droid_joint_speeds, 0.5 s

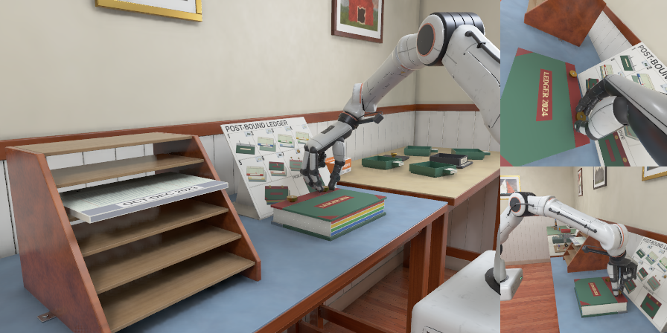R joints 34 47 64 13 88 -133, 679 -258 77, 1 0 -100, 51 86 0, 19, tips 20 45 177, 34 84 179, 9 86 178, -14 60 88, -31 58 79. Torso joints 473. Base. Camera -50 674 351, 74 -65 -18, -66 -75 -2

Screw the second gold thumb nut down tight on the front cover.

[0.00, 0.00, 0.00, 0.00, 0.00, 0.00, 0.87, 0.008, -0.032, 0.007, -0.003, 0.026, 0.003, -0.013, 0.013, 0.005, 0.000, 0.000, 0.000, 0.000, 0.000, 0.000, 0.000, 0.000, 0.000, 0.000]
